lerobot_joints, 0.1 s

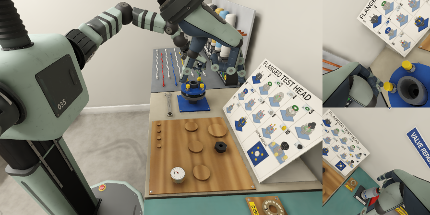R joints 150 21 64 95 71 -20 -18, 508 -105 428, -1 0 -100, 100 0 -1, 61, tips 13 -11 103, 13 89 104, 5 37 62, -9 34 56. L joints 135 69 28 90 37 2 -63, 529 481 153, 1 0 -100, -99 -14 0, 0, tips 17 -37 68, 15 -41 105, 5 -37 63, -8 -34 55. Torso joints 739. Base. Camera 464 -390 573, -14 79 -59, 99 13 -6
{"right_j1.pos": 149.5, "right_j2.pos": 21.2, "right_j3.pos": 64.4, "right_j4.pos": 94.9, "right_j5.pos": 71.3, "right_j6.pos": -19.7, "right_j7.pos": -18.1, "right_grip.pos": 75, "right_thumb_x.pos": 12.7, "right_thumb_y.pos": -10.6, "right_thumb_z.pos": 103.2, "right_index_x.pos": 12.7, "right_index_y.pos": 88.9, "right_index_z.pos": 103.7, "right_middle_x.pos": 5.1, "right_middle_y.pos": 36.6, "right_middle_z.pos": 62.3, "right_ring_x.pos": -8.6, "right_ring_y.pos": 33.9, "right_ring_z.pos": 55.6, "left_j1.pos": 134.9, "left_j2.pos": 69.5, "left_j3.pos": 28.4, "left_j4.pos": 89.9, "left_j5.pos": 37.3, "left_j6.pos": 1.7, "left_j7.pos": -63.2, "left_grip.pos": 0, "left_thumb_x.pos": 17.3, "left_thumb_y.pos": -37.1, "left_thumb_z.pos": 67.6, "left_index_x.pos": 14.6, "left_index_y.pos": -40.7, "left_index_z.pos": 104.8, "left_middle_x.pos": 5.1, "left_middle_y.pos": -36.8, "left_middle_z.pos": 62.5, "left_ring_x.pos": -8.4, "left_ring_y.pos": -33.6, "left_ring_z.pos": 55.5, "t1.pos": 738.9, "forward.pos": 0.0, "left.pos": 0.0, "turn_left.pos": 0.0}

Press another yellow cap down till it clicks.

{"right_j1.pos": 149.5, "right_j2.pos": 21.3, "right_j3.pos": 64.4, "right_j4.pos": 95.0, "right_j5.pos": 71.2, "right_j6.pos": -19.6, "right_j7.pos": -18.1, "right_grip.pos": 75, "right_thumb_x.pos": 12.7, "right_thumb_y.pos": -10.6, "right_thumb_z.pos": 103.3, "right_index_x.pos": 12.8, "right_index_y.pos": 88.0, "right_index_z.pos": 104.2, "right_middle_x.pos": 5.0, "right_middle_y.pos": 36.7, "right_middle_z.pos": 62.3, "right_ring_x.pos": -8.3, "right_ring_y.pos": 33.6, "right_ring_z.pos": 55.9, "left_j1.pos": 134.9, "left_j2.pos": 69.5, "left_j3.pos": 28.4, "left_j4.pos": 89.9, "left_j5.pos": 37.3, "left_j6.pos": 1.7, "left_j7.pos": -63.2, "left_grip.pos": 0, "left_thumb_x.pos": 18.0, "left_thumb_y.pos": -37.2, "left_thumb_z.pos": 67.9, "left_index_x.pos": 14.4, "left_index_y.pos": -41.0, "left_index_z.pos": 105.2, "left_middle_x.pos": 5.1, "left_middle_y.pos": -36.8, "left_middle_z.pos": 62.2, "left_ring_x.pos": -8.5, "left_ring_y.pos": -33.5, "left_ring_z.pos": 55.7, "t1.pos": 739.0, "forward.pos": 0.0, "left.pos": 0.0, "turn_left.pos": 0.0}
